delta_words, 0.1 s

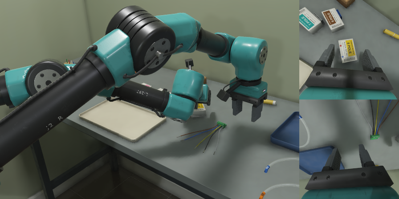R 247 537 896, 0 100 0, -71 0 70, 51. L 115 562 1050, 20 65 73, 97 0 -26, 74. Camera 1405, -4 46 88, 100 8 0

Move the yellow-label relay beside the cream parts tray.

R right 6 up 1 near 5 cw 1 L right 3 down 4 near 1 tipaway 1
